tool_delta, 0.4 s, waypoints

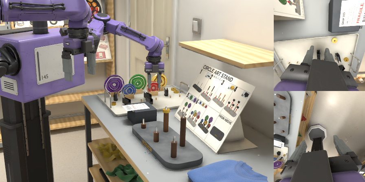R -188 306 1158, 0 100 0, -60 0 -80, 94. L 89 529 1759, 1 100 -8, -100 0 -9, 38. Base. Camera 665, 0 30 95, 100 0 0

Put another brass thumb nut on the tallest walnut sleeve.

R500500500 L390441509506502430500 B500500500
